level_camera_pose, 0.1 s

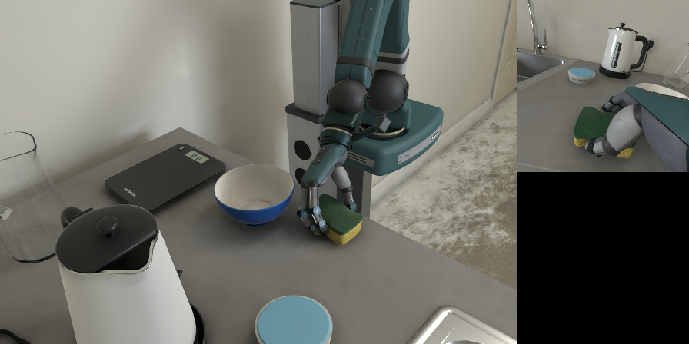R 94 563 687, 21 84 -49, -85 -9 -52, 46, tips 16 14 124, 21 74 125, 4 76 125. Camera 581, -4 55 84, 100 8 0
R524641422521584451415491448046t500500500i500500500m500500500

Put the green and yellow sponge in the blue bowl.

R523638419522584451415491447031t500507500i500498500m500499501
